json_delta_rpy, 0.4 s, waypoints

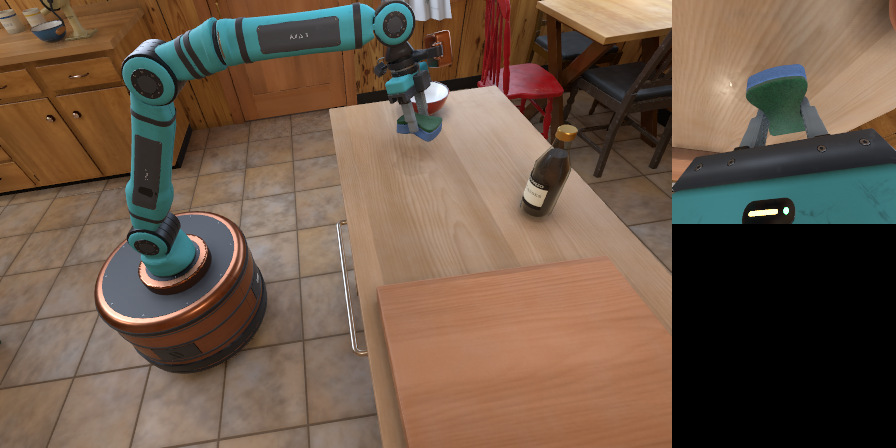R 790 489 1016, 34 0 -94, 0 100 0, 42. Camera 1148 -213 1480, -49 50 -72, 78 62 -10

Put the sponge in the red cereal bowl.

{"arm": {"position": {"x": -38.9, "y": 77.8, "z": 22.7}, "rotation": {"roll": 0.3, "pitch": -0.2, "yaw": 3.5}, "grip": 0.37}}
